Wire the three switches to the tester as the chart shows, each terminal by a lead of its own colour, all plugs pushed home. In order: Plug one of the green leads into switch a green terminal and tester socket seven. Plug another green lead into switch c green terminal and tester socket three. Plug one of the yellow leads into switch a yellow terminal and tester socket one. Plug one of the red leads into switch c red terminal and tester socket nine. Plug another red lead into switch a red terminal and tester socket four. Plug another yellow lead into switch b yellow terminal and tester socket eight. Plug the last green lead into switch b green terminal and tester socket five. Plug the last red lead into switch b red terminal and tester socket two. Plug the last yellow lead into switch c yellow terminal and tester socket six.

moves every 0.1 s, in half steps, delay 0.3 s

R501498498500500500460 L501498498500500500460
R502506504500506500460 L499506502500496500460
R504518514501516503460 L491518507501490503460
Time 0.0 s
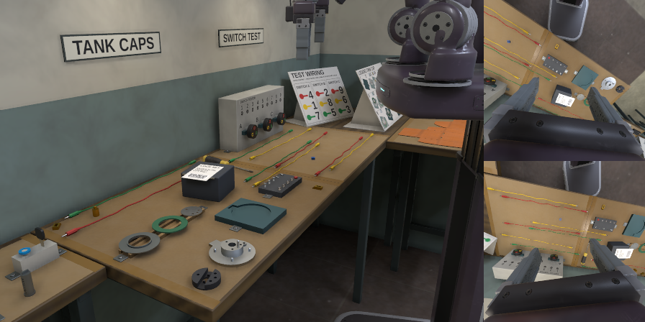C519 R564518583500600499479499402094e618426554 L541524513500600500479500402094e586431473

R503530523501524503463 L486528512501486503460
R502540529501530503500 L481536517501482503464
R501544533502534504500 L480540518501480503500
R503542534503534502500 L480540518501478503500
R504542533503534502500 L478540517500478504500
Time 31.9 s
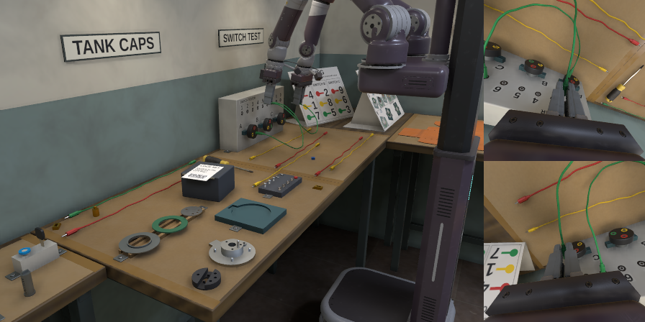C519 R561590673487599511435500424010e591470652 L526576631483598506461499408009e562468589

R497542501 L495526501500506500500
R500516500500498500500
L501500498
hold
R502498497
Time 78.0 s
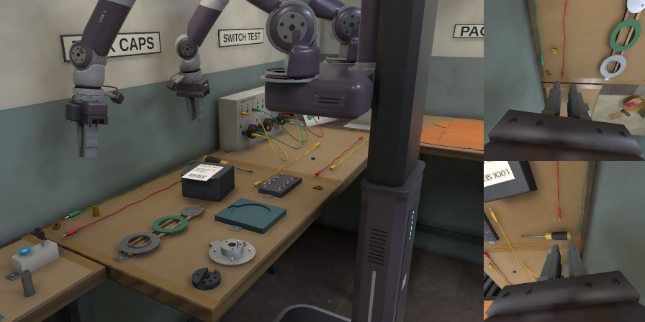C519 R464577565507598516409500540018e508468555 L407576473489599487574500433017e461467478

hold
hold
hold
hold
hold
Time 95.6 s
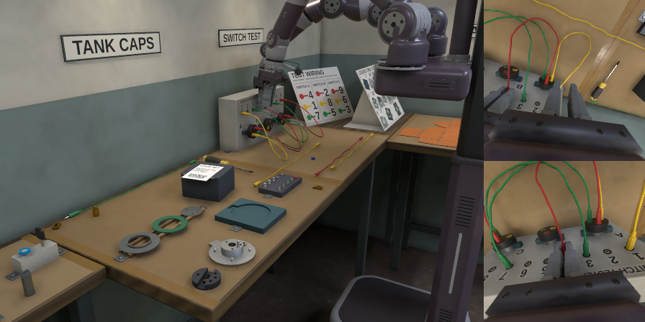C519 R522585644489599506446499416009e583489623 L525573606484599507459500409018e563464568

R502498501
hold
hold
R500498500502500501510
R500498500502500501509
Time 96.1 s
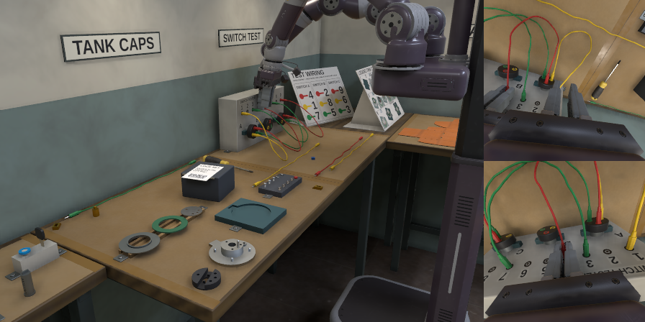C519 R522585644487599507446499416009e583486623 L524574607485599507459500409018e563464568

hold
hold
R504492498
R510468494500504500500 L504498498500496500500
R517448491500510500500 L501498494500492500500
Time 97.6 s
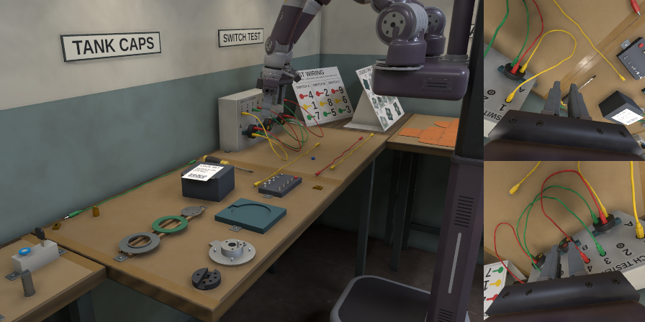C519 R539580639492599514412499452018e588470618 L521579586483599500503501400018e559463561

R546514490500536500500 L493512438499468502500
R547514488500536500500 L494514436499468502500
R547512488500538500500 L494514439500468500500
R547514488500538500500 L494514439500468500500
R545514487500536500500 L494512439497468501500
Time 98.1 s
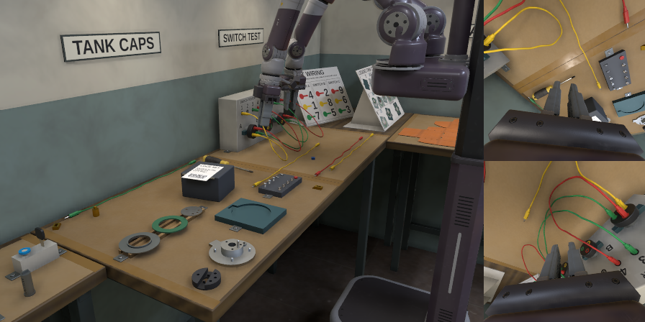C519 R552585636497599517401499485018e589467617 L518583569484599495533500406018e555465553

R547514488498536499500 L494512439497468501500
R546514490498536499500 L494514439500468500500
R547514488500536500500 L494514439500468500500
R545516487500536500500 L494512439499468502500e481512470
R545520487500536500500 L494518439499470502500
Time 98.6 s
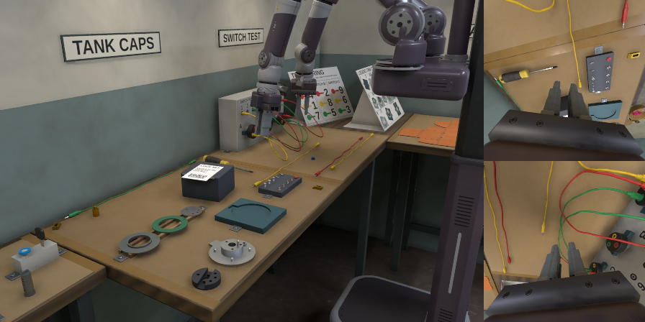C519 R564589632503599516402500521018e590467616 L516588551487599490561500421018e551468544

R541540489500532500500 L495540446499472502500
R536562491500526500500 L496562456498476499500
R522566494500516500500 L497564473498486499500
R508556498500506500500 L499556490499494502500
R504530500500502500500 L503530499
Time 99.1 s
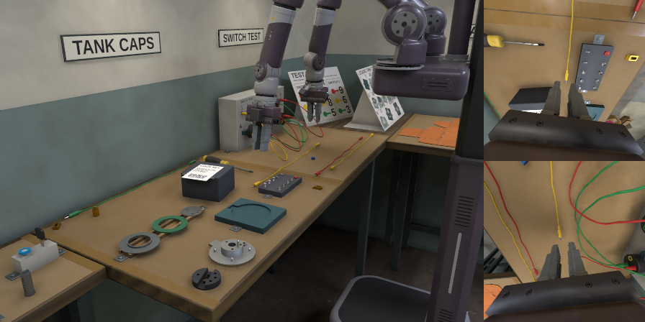C519 R575599629508599515413500550018e589474616 L514598536491599487580500441018e545476536

R504508500
L503498502
hold
L502498501
hold
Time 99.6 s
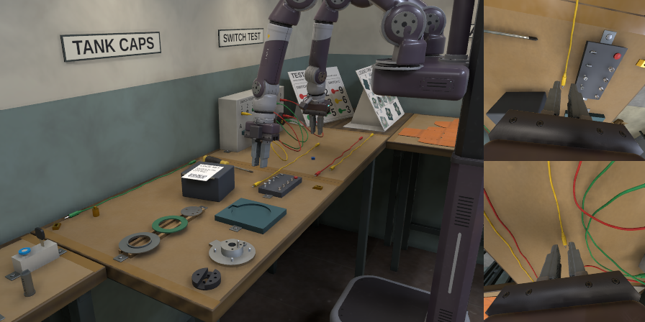C519 R576607629509599514415500553018e587481616 L513605534490599486582500443018e543484536

R502498501
R503498502
hold
hold
hold
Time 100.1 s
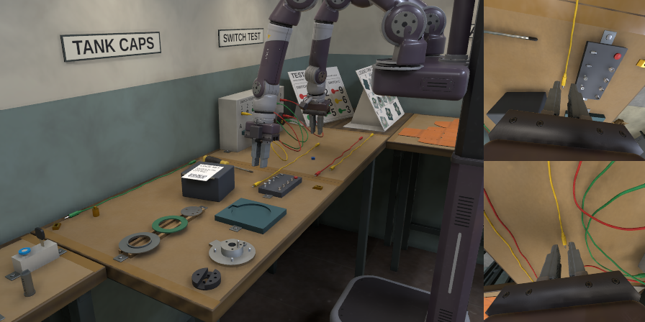C519 R576607629509599515415500553018e587481617 L513605534490599486582500443018e543484536

R504524505500502500500 L497522494500496500500
R508548507500504500500 L492546486500492500500
R507552504 L494550487
R503544502 L500544493499498502500
R503528502 L504530498
R504516500 L503516499
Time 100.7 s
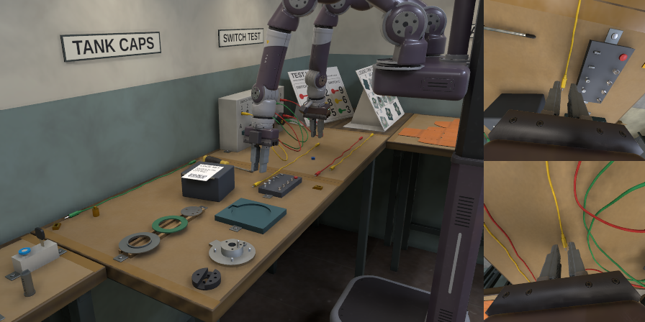C519 R577614630510599514416501554018e586489618 L512612533491599486584500446018e541491535

R503512499 L502510501
R503510499 L502510501
hold
R502504501
hold
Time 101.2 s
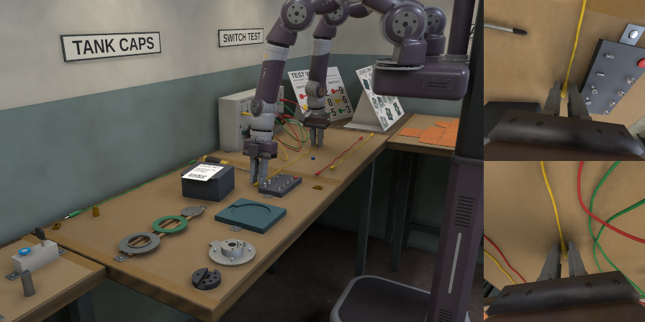C519 R577620630510598514416500554018e586495618 L512619532491598485584500446018e541497535

hold
R502504501502502501482 L502502501500500500482
hold
hold
hold
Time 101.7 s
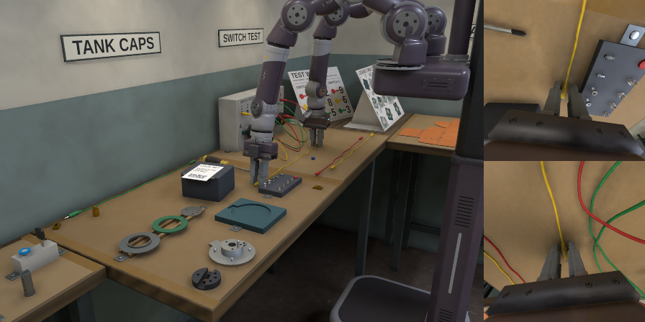C519 R577620630509599514416500554019e586495618 L512619532490598485584500446018e541497535

R499488502500498500500 L502486501
R497460501500496500500 L503458502500502500500
R498426496502490501500 L506424506500510500500
R501402491500482500500 L509402508500518500500
R499402497500474500500 L515402523498526499500
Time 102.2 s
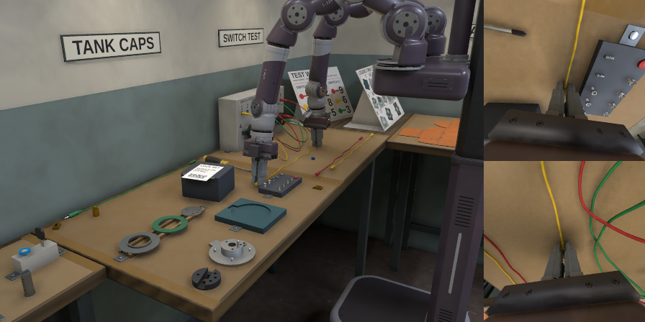C519 R577618630509599514416500554010e586491618 L512617532490598486584500446009e542493535

R494420510501468498500 L517420550498532499500
R487442525499464497500 L521442575499536497500
R483456536499462497500 L525458591501538498500
R483466541500464500500 L529470601501536498500
R486472540500466500500 L530476603500536500500
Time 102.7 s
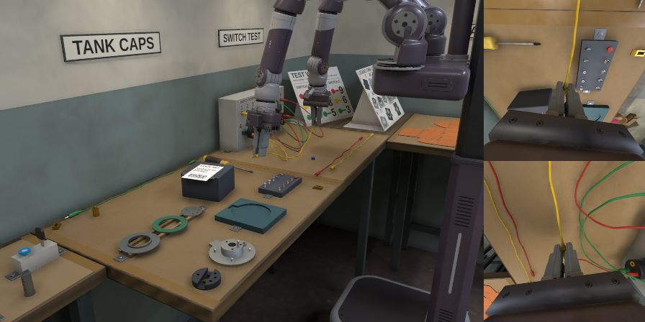C519 R574595630505598517406499533010e591470617 L514594540487598488569500428009e549472540

R486478540500466500500 L531482604500534500500
R483480541502468501500e504496514 L530484606503534499500e519492562
R482480543502468501500 L530486606503534499500
R483480541500466500500 L529486605501534498500
R483482541501466498500 L528486607501534498500
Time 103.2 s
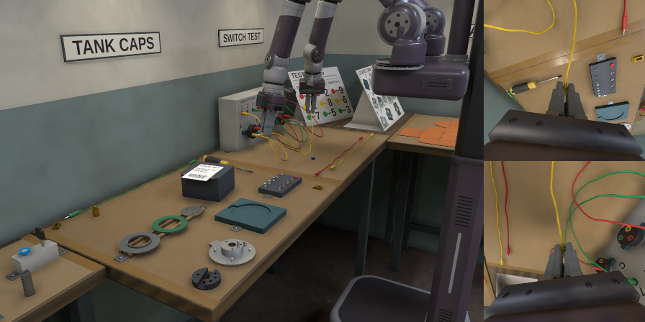C519 R569587642500599517400500500010e594465623 L522587568483598492542499409009e557468557

R483480541503468499500 L530486606501532498500
R481480540502468501500 L530486606503534499500
R481480540500466500500 L529486605503534499500
R481480540500466500500 L529486605500534500500
R482480538500468500500 L528486607500534500500
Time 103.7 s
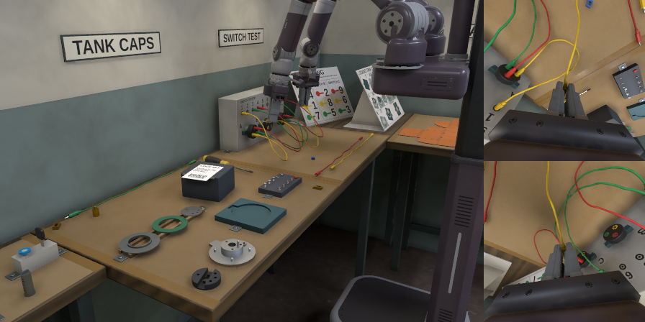C519 R564582654495598516405500469010e597463630 L530583598483598497511499401009e565468571

R483480541500468500500 L528486607503534499500
R483482541500466500500 L529490605503534499500
R479490536503464499500 L524508593503534499500
R475500531503464499500 L515536574503536499500
R473510526500464500500 L504564549503536499500
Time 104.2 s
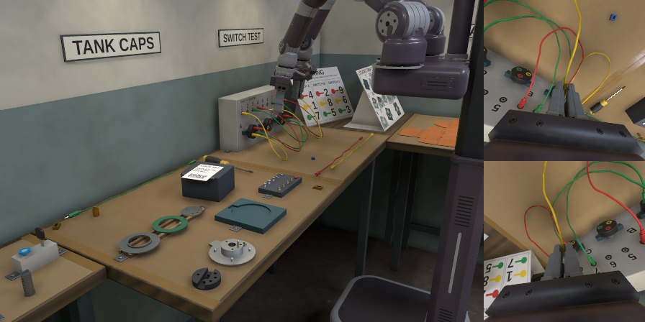C519 R558578665490599513420499441010e600464636 L537580627483598503479499402009e572476583

R473520519500468500500 L494588526502534501500
R477528512502476501500 L491590511502526501500
R484534507502486501500 L494574503502514501500
R492526502 L498548499
L500520496
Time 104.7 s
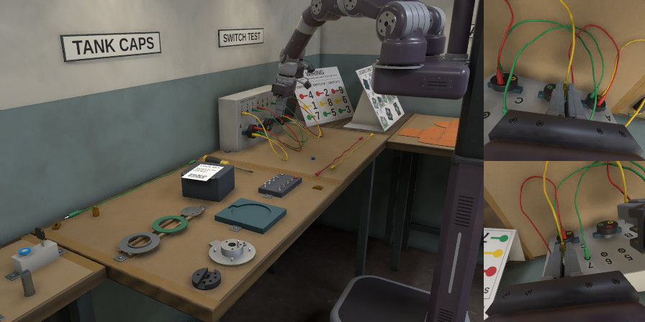C519 R551581673486599509443500418010e598472641 L539596643485599508449499414009e571497589

hold
L502498497
hold
hold
hold
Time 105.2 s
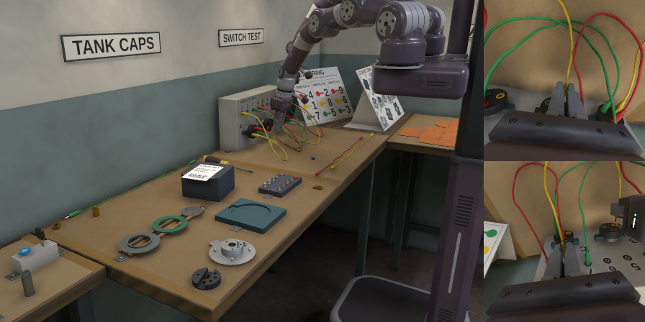C519 R549585674485599509446500416010e596476642 L538604643485598509446500416009e571503590

R500498496 L500498496
hold
hold
hold
R496496500 L498498499501500498500
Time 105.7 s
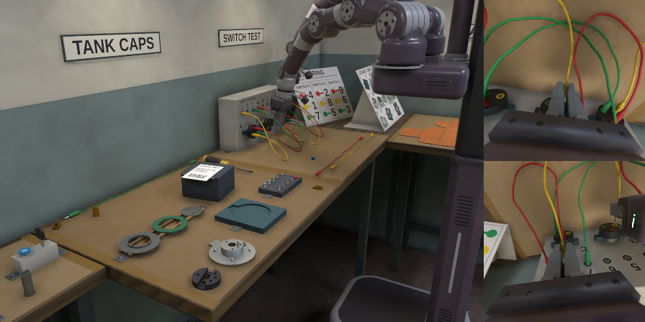C519 R549585674486599509446500416010e596476642 L538605643485598509446500416009e571503590

R490494501498500499500 L495496501
R487496502 L492496502
R489498503 L490498501
R490496506 L489498503
R490496506 L487498506
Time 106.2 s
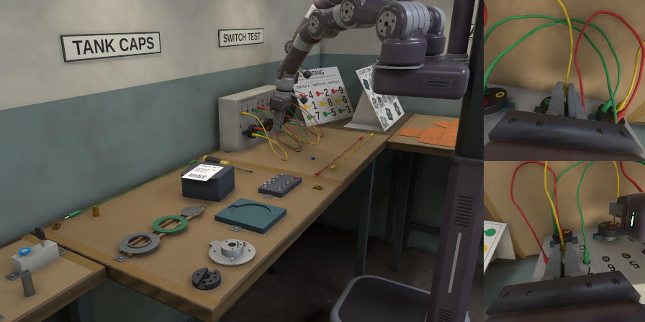C519 R547585675486599508446499416010e596477642 L537604644486599509446500416009e570504589

R482498510 L480498511
R473498514 L470498515
R473498514 L473498514
R476498514 L473498514
hold
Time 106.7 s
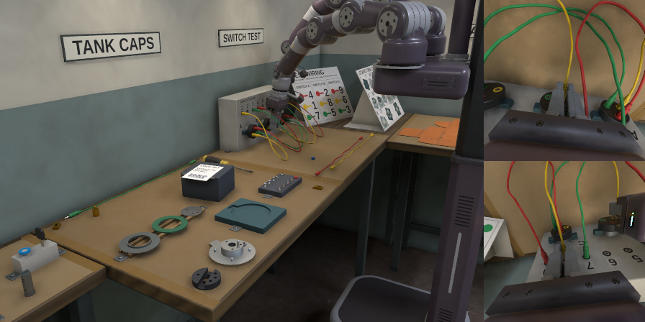C519 R544585677487599507446499416010e595482643 L534604646487599508446500416009e569511589

hold
R492498502 L491498504
R501498498 L499498497
R503498495 L502498497
hold
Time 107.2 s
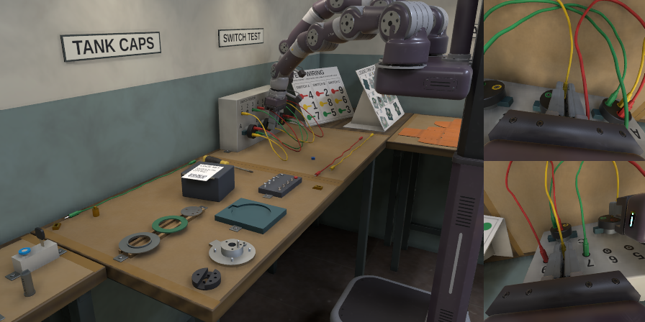C519 R543585677487599507446499416010e594483643 L533604646487599509446500416009e568513589

L500496496
hold
hold
R500496496500500500510 L500496496500500500510
R500496496500500500508 L500496496500500500509
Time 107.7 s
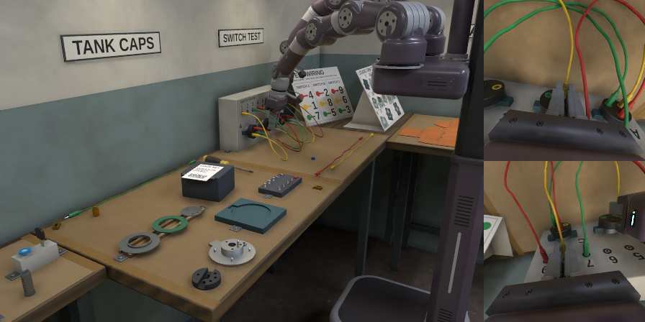C519 R543585677486599508446499416010e595481643 L533604646486599509446500416009e569509589

R502498497
L502498497
R504494498 L504494498502498501500
R505474496500502500500 L506470494
R509458493500508500500 L511440490500494500500
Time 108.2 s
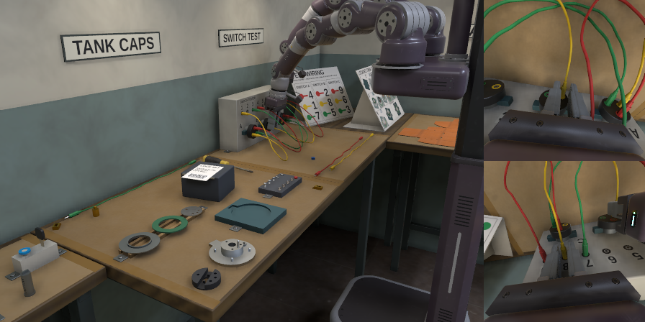C519 R544585677486599508446499416018e595480643 L533604646486599509446500416018e569509589

R510460492502520501500 L514418488500486500500
R510472492502530501500 L517410482500478500500
R510482487500534500500 L514420473498474499500
R509488480500536500500 L506434462498474499500
R508492470500536500500 L499450446498474499500
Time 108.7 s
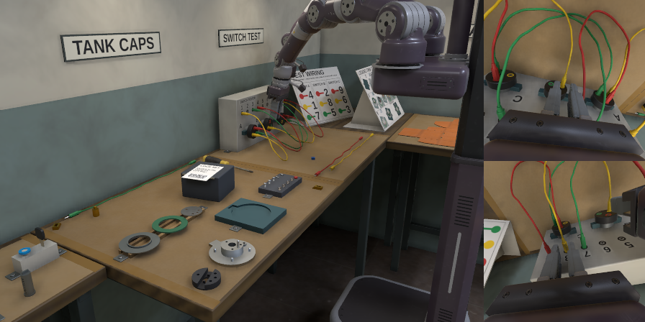C519 R545577676487599511434499425018e597473640 L536588644485598509455501411018e571490588

R511494462500536500500 L494464431498474499500
R511496458500536500500 L490476422500474500500
R511498453500536500500 L487484416500474500500
R511498451500536500500 L483490411498474499500
R512500449500536500500 L482494408497474501500
